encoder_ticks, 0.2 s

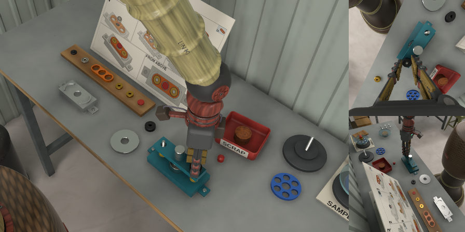R joints 3 12 41 99 0 28 37, 515 -25 87, 0 0 -100, 65 76 0, 28. Torso joints 260. Camera 176 -402 867, 37 52 -77, 84 -54 4
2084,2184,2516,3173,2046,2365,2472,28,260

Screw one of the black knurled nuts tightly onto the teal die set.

2086,2183,2517,3173,2048,2361,2795,22,260
